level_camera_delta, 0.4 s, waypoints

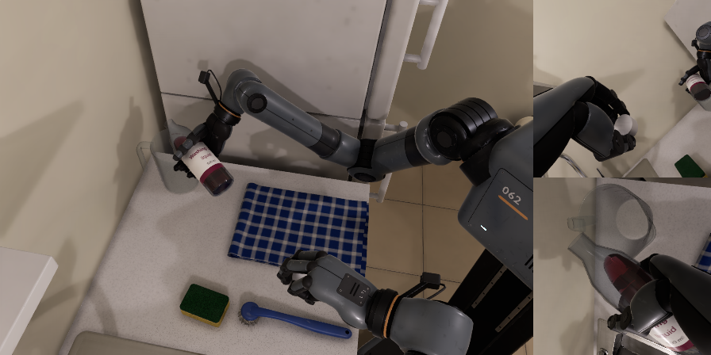R -194 824 721, -69 14 -72, -3 98 22, 34, tips 16 23 125, 27 86 126, 6 61 124, -15 74 120. L 53 680 345, -55 77 31, 66 63 -40, 22, tips 17 -27 123, 25 -68 125, 6 -63 125, -14 -42 56. Camera 1021, 0 78 63, 100 0 0

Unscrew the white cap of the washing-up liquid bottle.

R503489500490500491484t502518497i503490500m500494499r500500500 L501500500500500500484t503474491i499517495m500510496r500500501
